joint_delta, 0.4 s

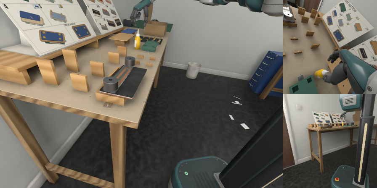R joints 74 94 -70 46 121 -76 -64, 359 -718 960, -1 1 -100, 97 23 -1, 50, tips 15 15 124, 24 79 125, 6 79 125, -10 40 66, -22 39 60. Torso joints 631. Base. Camera 533 197 1075, -20 -80 -57, -98 19 8

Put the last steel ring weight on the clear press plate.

R515454529402463451441499t499500500i500499500m500500500r500499500l500500500 B500500500
